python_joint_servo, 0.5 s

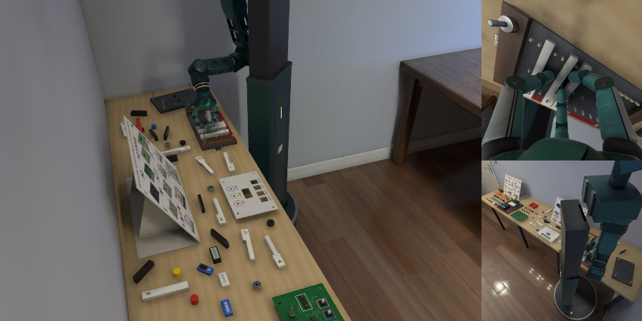R joints -65 -24 123 42 -83 111, 78 207 45, -7 5 -100, 71 -70 -9, 29, tips 0 -24 152, 19 11 152, -20 11 152. Torso joints 756. Base. Camera -790 1507 954, 39 -72 -58, -89 -46 -3
arm.servo_j([-1.143, -0.414, 2.138, 0.738, -1.446, 1.942])
arm.gripper.move(0.029)
arm.move_thumb(0.000, -0.024, 0.152)
arm.move_index(0.019, 0.011, 0.152)
arm.move_middle(-0.020, 0.011, 0.152)
torso.move(0.756)
base.move(0.000, 0.000, 0.000)

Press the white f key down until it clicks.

arm.servo_j([-1.217, -0.433, 2.181, 0.728, -1.397, 2.008])
arm.gripper.move(0.035)
arm.move_thumb(0.000, -0.023, 0.153)
arm.move_index(0.022, 0.013, 0.152)
arm.move_middle(-0.022, 0.012, 0.153)
base.move(0.000, 0.000, -0.001)
